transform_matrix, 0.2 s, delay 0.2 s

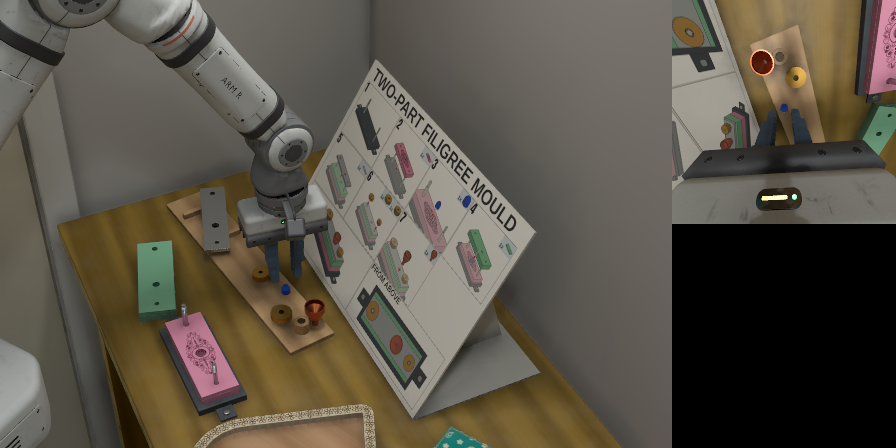R 496 -230 51, 0 0 -100, -77 64 0, 21. Base. Camera -438 -882 1093, 65 40 -65, 52 -86 0
matrix: -0.643 -0.766 0.003 0.496 -0.766 0.643 0.001 -0.230 -0.003 -0.002 -1.000 0.051; gripper: 0.021
base: 0.000 0.000 0.000

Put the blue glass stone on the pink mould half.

matrix: -0.570 -0.821 -0.005 0.496 -0.821 0.570 -0.002 -0.230 0.004 0.003 -1.000 0.039
